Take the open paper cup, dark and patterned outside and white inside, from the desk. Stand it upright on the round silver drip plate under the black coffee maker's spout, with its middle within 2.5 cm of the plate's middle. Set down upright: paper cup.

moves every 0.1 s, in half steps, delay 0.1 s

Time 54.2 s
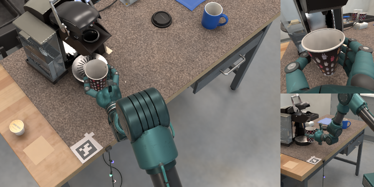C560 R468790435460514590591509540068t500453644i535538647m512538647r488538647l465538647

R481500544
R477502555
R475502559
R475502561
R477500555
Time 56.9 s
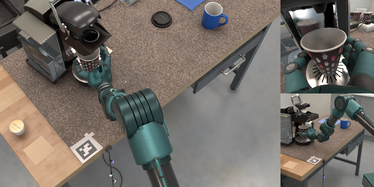C560 R458794458460514590591509540092t500442645i535552647m512552647r488553647l465552647

hold
hold
R504500493
R508500482
R515500467
R520498454
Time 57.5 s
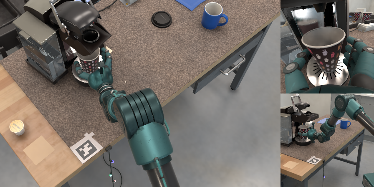C560 R460794455460514590591509540092t500444645i535554647m512554647r488554647l465554647

R526496441
R532494431
R534490425
R535484423
R530482432
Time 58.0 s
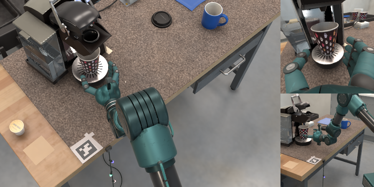C560 R468792437460514590591509539092t500444645i535554647m512554647r488554647l465554647

R525482445
R516488465
R507494486
hold
hold
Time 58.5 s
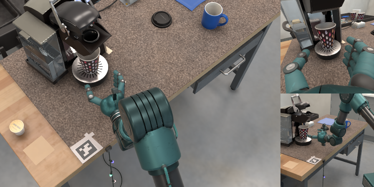C560 R472789427460514590591509539092t500444645i535554647m512554647r488554647l465554647

hold
hold
hold
hold
hold
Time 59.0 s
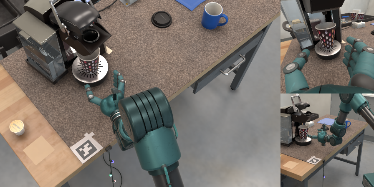C560 R472789427460514590591509540092t500444645i535554647m512554647r488554647l465554647

hold
hold
hold
hold
hold
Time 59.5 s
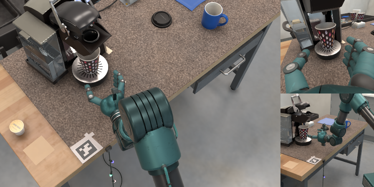C560 R472789427460514590591509540092t500444645i535554647m512554647r488554647l465554647

done
